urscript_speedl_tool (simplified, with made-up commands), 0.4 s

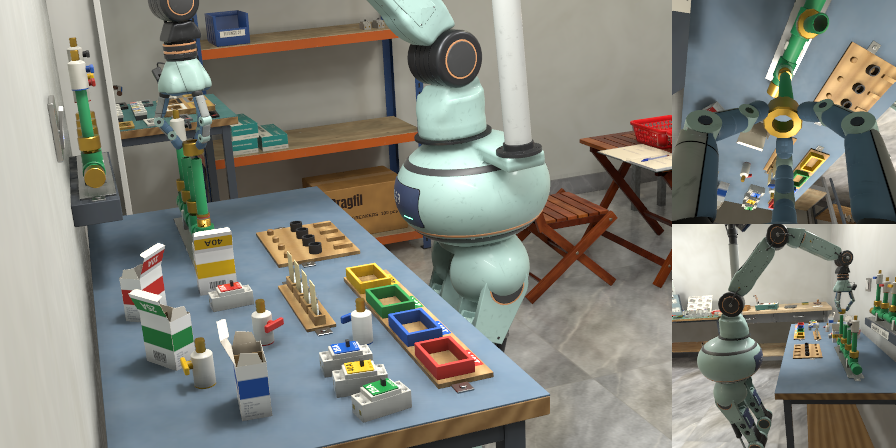R -292 334 1617, 0 100 0, 98 0 19, 33, tips 0 -25 146, 20 12 146, -21 13 146. Base. Camera 574, -2 30 95, 100 8 0

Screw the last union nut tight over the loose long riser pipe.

speedl(in_tool([0.001, 0.010, 0.038, 0.00, 0.00, 0.00]), a=5)
rq_move(224)
set_thumb([0.000, 0.000, 0.000])
set_index([0.000, 0.000, 0.000])
set_middle([0.000, 0.000, 0.000])
set_base([0.000, 0.000, 0.000])
